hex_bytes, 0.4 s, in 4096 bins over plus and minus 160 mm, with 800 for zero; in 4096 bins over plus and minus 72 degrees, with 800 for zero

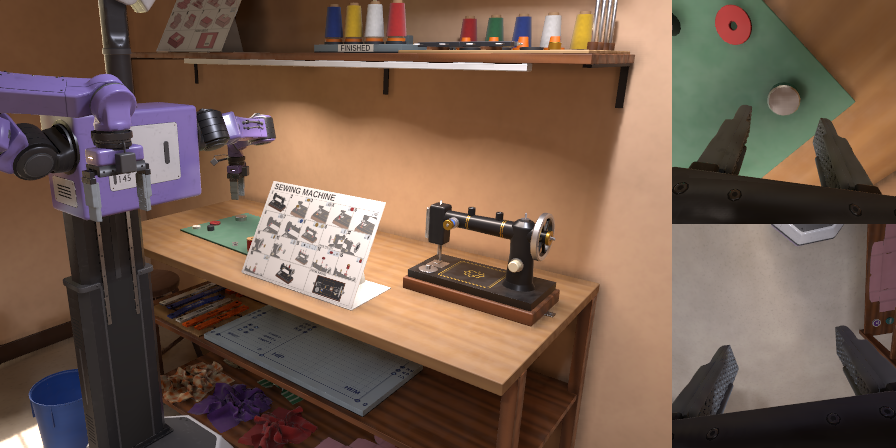R -418 291 1058, 0 100 0, 63 0 78, 94. L -385 532 2163, 0 100 0, 16 0 99, 60. Base. Camera 1445, 0 29 96, 100 -1 0

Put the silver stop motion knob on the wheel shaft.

8008008008008008000007C77FBA428027FF7F35BB800800800
